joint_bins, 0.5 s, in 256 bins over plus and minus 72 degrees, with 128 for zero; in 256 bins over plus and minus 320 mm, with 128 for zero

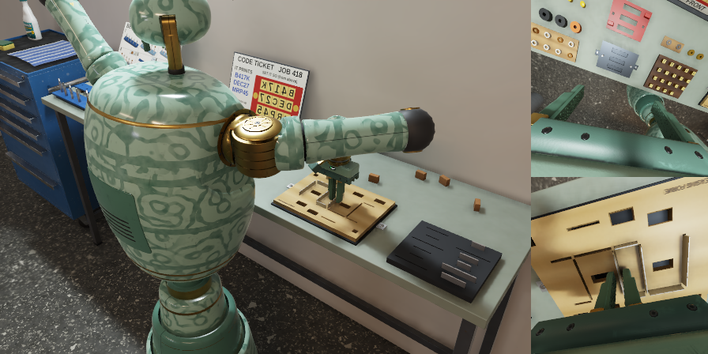R joints 100 44 -118 116 103 -78 94, 402 -199 916, 0 0 -100, -2 100 0, 13. L joints 16 135 -9 106 164 -99 44, 336 460 1234, 0 0 -100, 15 -99 0, 110. Torso joints 363. Base. Camera -529 -812 1692, 61 58 -54, 67 -74 -3

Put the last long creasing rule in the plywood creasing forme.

134 146 128 136 133 121 105 46 128 128 128 128 128 128 128 255 128 128 128 128
